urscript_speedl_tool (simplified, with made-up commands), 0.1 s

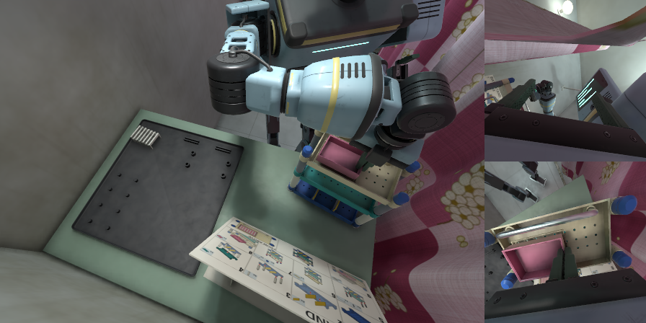R 267 487 237, 0 100 0, 84 0 -55, 2. L 505 518 545, -12 -80 -59, -8 -58 81, 110. Base. Camera 741, -3 89 46, 100 3 0

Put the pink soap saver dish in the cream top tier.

right: speedl(in_tool([0.001, 0.000, 0.041, 0.00, 0.00, 0.00]), a=5)
right: rq_move(254)
left: speedl(in_tool([0.000, 0.000, 0.000, 0.00, 0.00, 0.00]), a=5)
left: rq_move(0)
set_base([0.000, 0.000, 0.00])
